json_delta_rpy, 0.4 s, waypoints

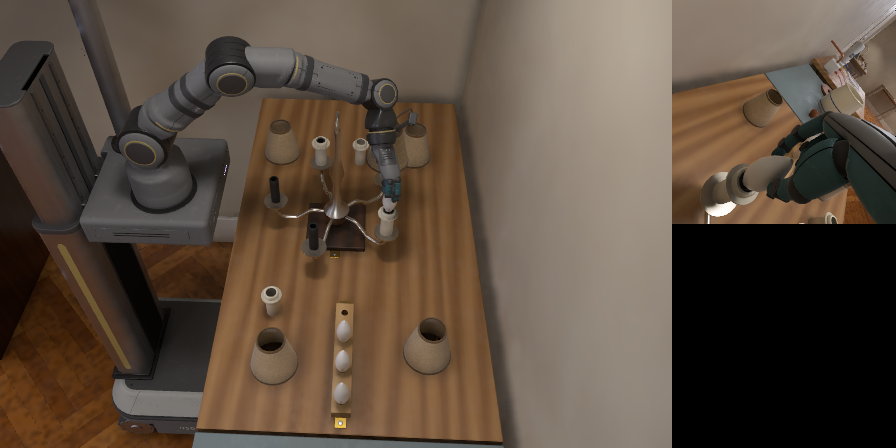R 572 -25 230, 2 0 -100, 18 -98 1, 10, tips 5 24 105, 19 55 105, 5 38 58. Base. Camera 481 -927 1165, -2 65 -76, 100 4 1

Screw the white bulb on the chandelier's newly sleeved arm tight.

{"arm": {"position": {"x": 0.0, "y": 0.2, "z": -0.2}, "rotation": {"roll": 0.0, "pitch": 0.0, "yaw": -0.1}, "grip": 0.14, "thumb": {"thumb_x": 9.4, "thumb_y": -3.5, "thumb_z": -0.4}, "index": {"index_x": -6.8, "index_y": 4.0, "index_z": -0.1}, "middle": {"middle_x": 0.0, "middle_y": 0.0, "middle_z": -0.8}}}
